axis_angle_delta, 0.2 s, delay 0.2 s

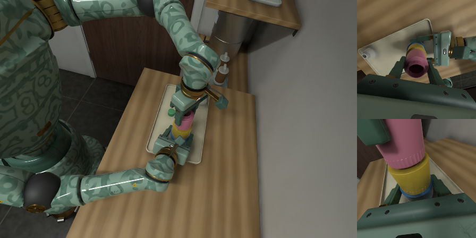R 604 166 39, 4 94 -35, 100 -4 2, 72. L 604 164 151, 2 -1 -100, -43 -90 0, 55. Base. Camera 637 -190 643, -8 56 -82, 93 34 14

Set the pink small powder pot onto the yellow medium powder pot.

right position: 0.1 0.0 -0.1; rotation: -0.34 0.92 -0.20 0.6; gripper: 6.3
left position: -0.2 0.0 -0.1; rotation: 0.01 0.00 -1.00 54.5; gripper: 4.4
base: 0.0 0.0 0.0
